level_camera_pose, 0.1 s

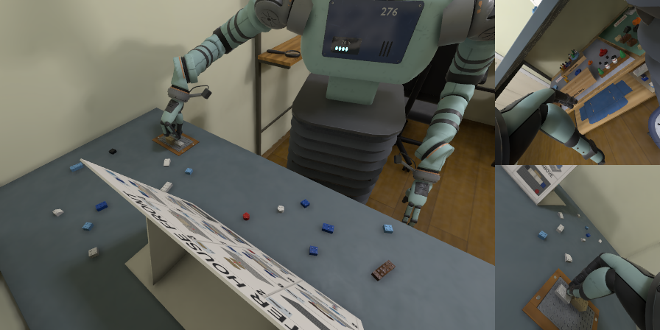R -240 445 617, 0 100 0, -61 0 -79, 0, tips 12 33 105, 14 41 105, 5 36 62. L 472 645 453, 0 100 0, 40 0 92, 81, tips 13 10 103, 18 -89 104, 3 -90 105. Base. Camera 1286, -3 68 73, 100 4 0
R440611404500600500439500421000t500500500i500500500m500500500 L618661363500600500540500592081t500500500i500500500m500500500 B500500500

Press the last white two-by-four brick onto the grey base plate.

R440610399500600500454500411000t501502499i499502500
